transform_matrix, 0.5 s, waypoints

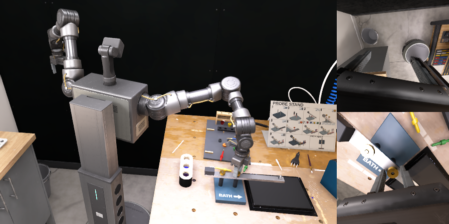R 84 -701 123, 0 0 -100, 96 -26 0, 37. L 308 576 344, 0 0 -100, 0 -100 0, 110. Base. Camera -1000 -755 1083, 79 32 -51, 39 -92 2
right matrix: 0.264 0.964 0.001 0.084 0.964 -0.264 -0.002 -0.701 -0.002 0.002 -1.000 0.123; gripper: 0.037
left matrix: 1.000 -0.001 0.000 0.308 -0.001 -1.000 0.000 0.576 0.000 0.000 -1.000 0.344; gripper: 0.110
base: 0.000 0.000 0.000

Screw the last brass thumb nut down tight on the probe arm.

right matrix: 0.154 0.988 0.002 0.085 0.988 -0.154 -0.002 -0.701 -0.002 0.002 -1.000 0.122; gripper: 0.023
